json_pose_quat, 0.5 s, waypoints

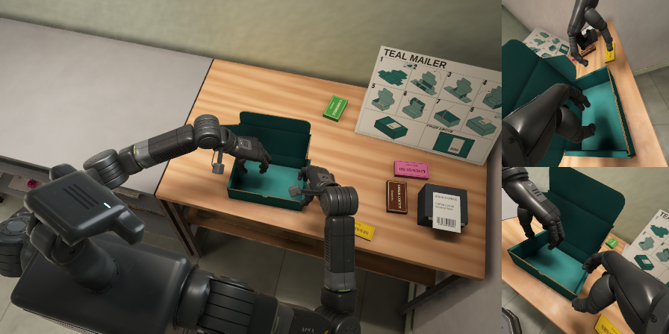R 423 -302 916, -3 29 -96, 98 20 3, 62, tips 15 8 124, 24 86 125, 7 85 125, -10 40 66, -21 39 60. L 463 -142 893, -2 -5 -100, -38 93 -4, 35, tips 15 -22 124, 24 -71 125, 6 -72 125, -10 -40 66, -21 -39 59. Base. Camera -88 -335 1969, 45 16 -88, 28 -96 -4
{"right": {"position": [0.423, -0.302, 0.916], "rotation": [0.105, -0.622, -0.769, -0.106], "gripper": 0.062, "thumb": [0.015, 0.008, 0.124], "index": [0.024, 0.086, 0.125], "middle": [0.007, 0.085, 0.125], "ring": [-0.010, 0.040, 0.066], "little": [-0.021, 0.039, 0.060]}, "left": {"position": [0.463, -0.142, 0.893], "rotation": [0.015, 0.191, -0.981, 0.023], "gripper": 0.035, "thumb": [0.015, -0.022, 0.124], "index": [0.024, -0.071, 0.125], "middle": [0.006, -0.072, 0.125], "ring": [-0.010, -0.040, 0.066], "little": [-0.021, -0.039, 0.059]}, "base": [0.000, 0.000, 0.000]}

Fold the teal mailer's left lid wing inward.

{"right": {"position": [0.456, -0.199, 0.886], "rotation": [0.005, -0.593, -0.805, -0.014], "index": [0.024, 0.085, 0.125], "little": [-0.021, 0.039, 0.059]}, "left": {"position": [0.456, -0.082, 0.903], "rotation": [0.086, 0.346, -0.930, 0.095], "gripper": 0.040, "thumb": [0.015, -0.019, 0.124], "index": [0.024, -0.074, 0.126], "middle": [0.006, -0.074, 0.125], "ring": [-0.009, -0.040, 0.065], "little": [-0.021, -0.039, 0.058]}, "base": [0.000, 0.000, -0.001]}
